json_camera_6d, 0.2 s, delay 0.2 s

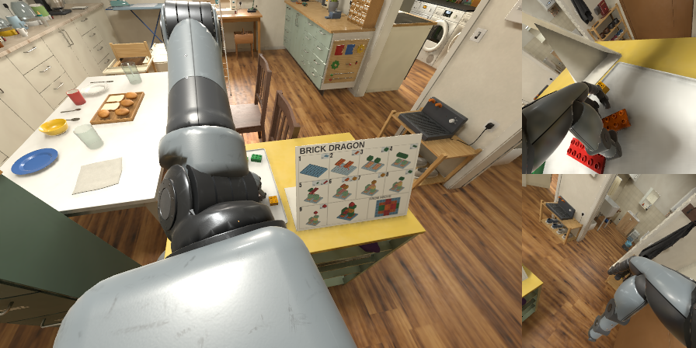R 546 74 196, 0 66 75, 95 -25 21, 96, tips 17 -13 122, 29 106 123, 6 107 125, -18 107 121. L -41 90 767, -1 66 75, -99 -9 7, 26, tips 17 -17 108, 27 -75 109, 6 -44 74, -13 -40 66. Base. Head 71 49. Camera 1510, 0 -66 -75
{"right": {"position": [0.546, 0.074, 0.196], "rotation": [-0.325, -0.712, 0.622, 0.946, -0.246, 0.212], "gripper": 0.096, "thumb": [0.017, -0.013, 0.122], "index": [0.029, 0.106, 0.123], "middle": [0.006, 0.107, 0.125], "ring": [-0.018, 0.107, 0.121]}, "left": {"position": [-0.041, 0.090, 0.767], "rotation": [-0.114, 0.742, -0.660, -0.993, -0.092, 0.069], "gripper": 0.026, "thumb": [0.017, -0.017, 0.108], "index": [0.027, -0.075, 0.109], "middle": [0.006, -0.044, 0.074], "ring": [-0.013, -0.040, 0.066]}, "base": [0.000, 0.000, 0.000], "head": [1.240, 0.854]}

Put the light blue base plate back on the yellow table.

{"right": {"position": [0.547, 0.074, 0.196], "rotation": [-0.325, -0.712, 0.622, 0.946, -0.246, 0.212], "gripper": 0.096, "thumb": [0.017, -0.013, 0.122], "index": [0.029, 0.106, 0.124], "middle": [0.006, 0.107, 0.125], "ring": [-0.018, 0.107, 0.121]}, "left": {"position": [-0.041, 0.075, 0.749], "rotation": [-0.114, 0.742, -0.661, -0.993, -0.091, 0.069], "gripper": 0.025, "thumb": [0.017, -0.017, 0.108], "index": [0.027, -0.075, 0.109], "middle": [0.006, -0.044, 0.075], "ring": [-0.013, -0.040, 0.066]}, "base": [0.000, 0.000, 0.000], "head": [1.240, 0.854]}
